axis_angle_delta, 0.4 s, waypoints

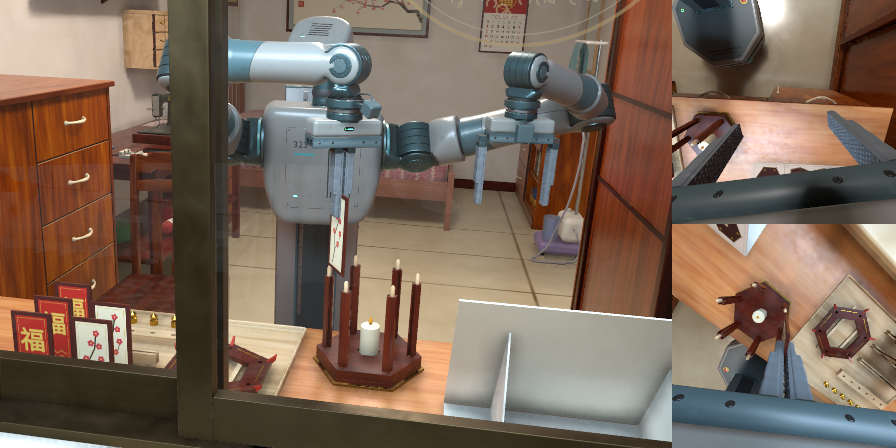R 610 15 327, 0 -1 -100, 32 -95 1, 3. L 463 379 322, 0 0 -100, 0 100 0, 128. Base. Camera 1818 -69 655, -96 6 -28, 5 100 4

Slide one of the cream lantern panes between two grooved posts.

right position: 0.1 0.1 -3.0; rotation: 0.85 0.31 -0.42 0.8; gripper: 0.0
left position: 0.0 -0.1 0.0
base: 0.0 0.0 0.0
